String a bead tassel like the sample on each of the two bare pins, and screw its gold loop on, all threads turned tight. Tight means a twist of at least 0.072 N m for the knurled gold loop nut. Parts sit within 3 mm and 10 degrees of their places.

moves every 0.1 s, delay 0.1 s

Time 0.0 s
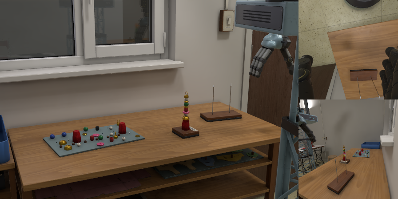C516 R641591673500600500402500481152t500408676i530590678m500590678r470590678e645413636

hold
B504500505
B513500519
B525501536
R497501502 B534501549
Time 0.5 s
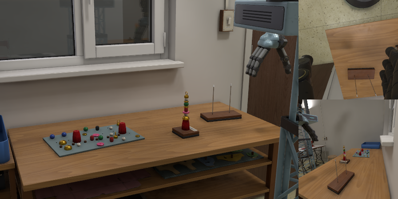C516 R635591677500600500403500478152t500408676i530590678m500590678r470590678e642413639

B538502554
R499500500 B536502553
B530501543
R501499499 B520501527
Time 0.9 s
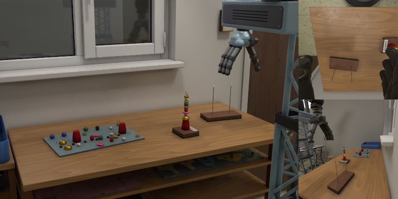C516 R605591691500600500407500462152t500408676i530590678m500590678r470590678e619413654

B508500512
R503499499
hold
hold
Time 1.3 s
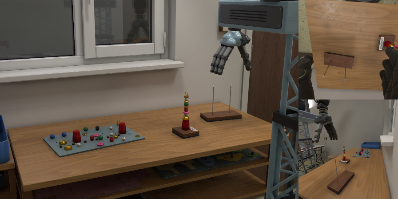C516 R600591693501600500409501459152t500408676i530590678m500590678r470590678e612413658

hold
hold
hold
hold
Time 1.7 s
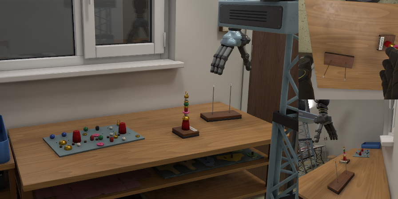C516 R600591693500600500409500459152t500408676i530590678m500590678r470590678e612413658

hold
hold
hold
hold
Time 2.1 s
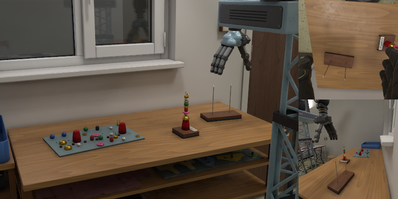C516 R600591693500600500409500459152t500408676i530590678m500590678r470590678e612413658

Re501500497
R500499500
Re502501496
Re502501495
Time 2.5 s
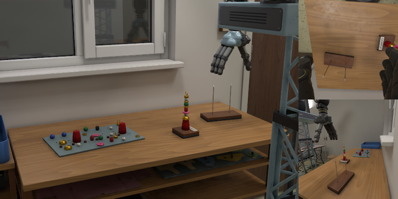C516 R600591693500600500409500459152t500408676i530590678m500590678r470590678e612413657

Re503502494
Re503502494
Re503502493
Re503503492
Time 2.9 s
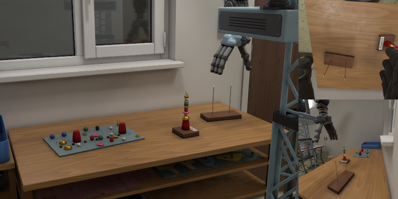C516 R600591693500600500409500459152t500408676i530590678m500590678r470590678e613414655

Re504503492
Re504504491
R500499500e504504490
Re504505490
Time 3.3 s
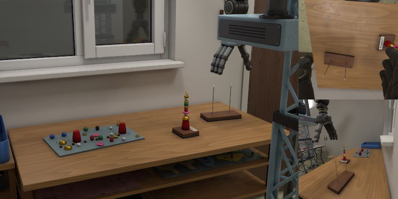C516 R600591693500600500409500459152t500408676i530590678m500590678r470590678e615416651

Re504505489
Re505506488
Re505507487
Re505507487
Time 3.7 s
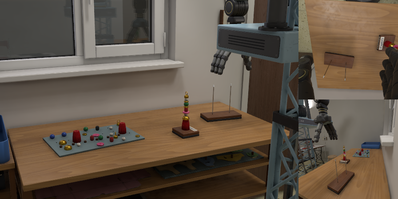C516 R600591693500600500409501460152t500408676i530590678m500590678r470590678e616418646

Re505507487
Re504508487
Re504508486
Re504509486
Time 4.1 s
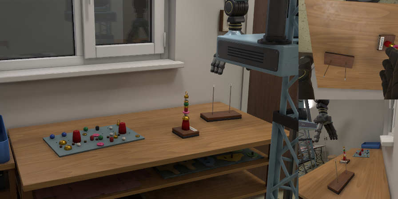C516 R600591693500600500409501459152t500408676i530590678m500590678r470590678e618421640

R499499500e504509486
Re504509486
Re503510486
Re503510486
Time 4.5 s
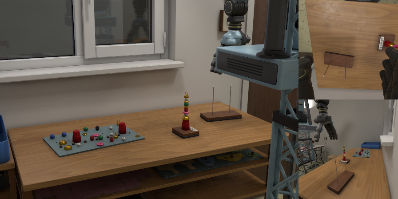C516 R600591693500600500409501460152t500408676i530590678m500590678r470590678e620425634

Re503510486
Re503511487
Re502511486
Re502512486
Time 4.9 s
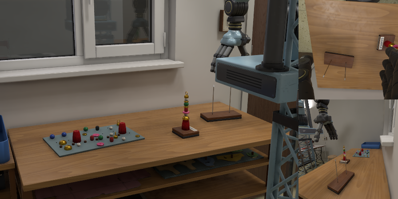C516 R600591693501600500409501460152t500408676i530590678m500590678r470590678e621429628

Re502512486
Re502512486
Re501512486
Re501513487
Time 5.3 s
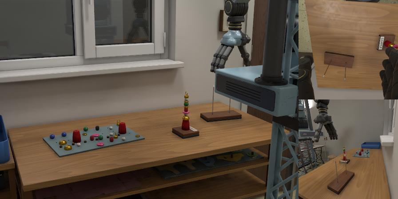C516 R600591693501600500409501460152t500408676i530590678m500590678r470590678e622434621

Re501513487
Re501513487
Re501513487
Re500514487
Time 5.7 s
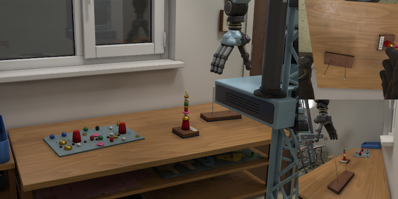C516 R600591693501600500409501459152t500408676i530590678m500590678r470590678e622440615

Re500515487
Re500515487
Re500515488
Re499515488
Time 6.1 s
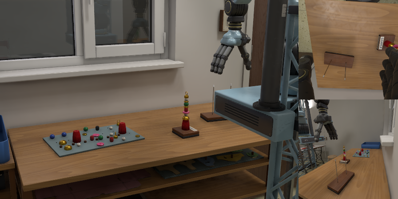C516 R600591693501600500409501460152t500408676i530590678m500590678r470590678e622446609

Re499514489
Re500512492
Re500510493
Re500510494
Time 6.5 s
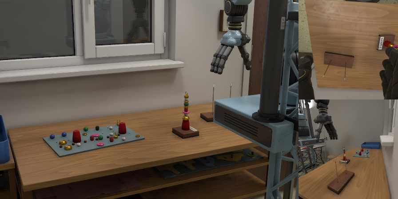C516 R600591693501600500409501460152t500408676i530590678m500590678r470590678e622452604

R500501500e499509495
Re499508495
R500501500e500507496
Re500506497
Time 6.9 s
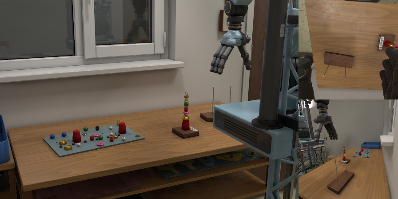C516 R600591693501600500409501460152t500408676i530590678m500590678r470590678e622456602

hold
Re500504498
hold
R500501500
